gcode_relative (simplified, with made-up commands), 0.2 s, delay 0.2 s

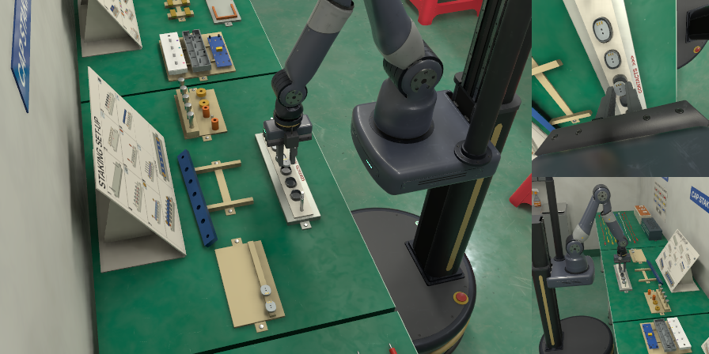R 368 8 858, 1 0 -100, -100 0 -1, 20. Base. Camera 698 1082 1925, -18 -68 -71, -97 25 0

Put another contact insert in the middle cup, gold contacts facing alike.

G91 G1 X-0.6 Y0.3 Z-7.4 A0.0 B0.0 C0.0 S0.2
